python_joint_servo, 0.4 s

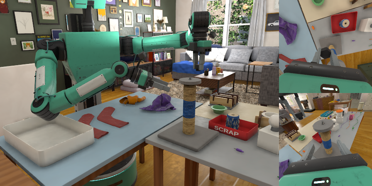R joints 54 13 -53 98 -132 50 7, 662 132 882, 49 79 -38, 85 -53 0, 79. L joints 97 46 -80 84 -87 105 122, 655 325 946, -1 0 -100, 99 -10 -1, 30. Torso joints 466. Base. Camera 1381 -404 1098, -84 47 -26, 50 87 -3
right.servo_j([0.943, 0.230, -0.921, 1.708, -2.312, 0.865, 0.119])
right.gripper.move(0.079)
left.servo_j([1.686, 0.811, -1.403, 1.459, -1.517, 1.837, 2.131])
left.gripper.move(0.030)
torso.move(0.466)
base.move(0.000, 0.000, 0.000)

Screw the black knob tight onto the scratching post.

left.servo_j([1.762, 0.607, -1.476, 1.278, -1.477, 1.816, 2.307])
left.gripper.move(0.000)
